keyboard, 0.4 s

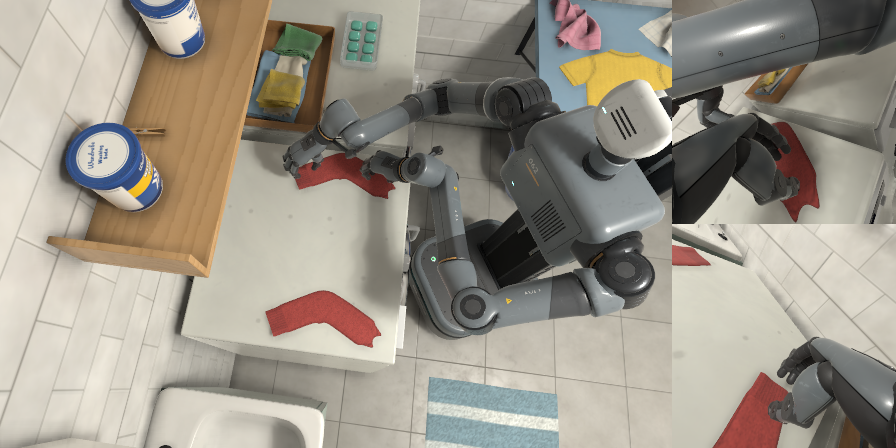R -89 1189 587, -5 100 -1, -93 -5 -35, 36, tips 17 21 124, 26 73 125, 6 73 125, -15 73 121. L 130 1191 574, -3 100 3, 81 4 -58, 35, tips 17 -21 123, 26 -72 125, 6 -72 124, -15 -73 121. Base. Camera 2095, 0 94 33, 100 0 0

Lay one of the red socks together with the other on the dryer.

R> d1 f12 L> d1 f12 s2
